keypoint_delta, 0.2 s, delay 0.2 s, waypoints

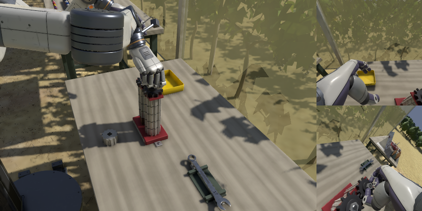R -13 458 700, 0 100 1, 66 1 -75, 8, tips 18 30 106, 18 63 108, 6 43 74, -10 40 66, -21 39 59. L -89 386 961, 35 82 -45, -78 0 -62, 72, tips 15 -3 124, 24 -90 125, 6 -90 125, -10 -40 66, -21 -39 60. Base. Camera 677, 1 61 79, 100 -1 0

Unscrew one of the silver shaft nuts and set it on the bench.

R500500501504500496493500499t500503498i500495498m500500498r500500498l500500498 L500500499t500500500i499500500m500501500r500500500l500500500 B500501500
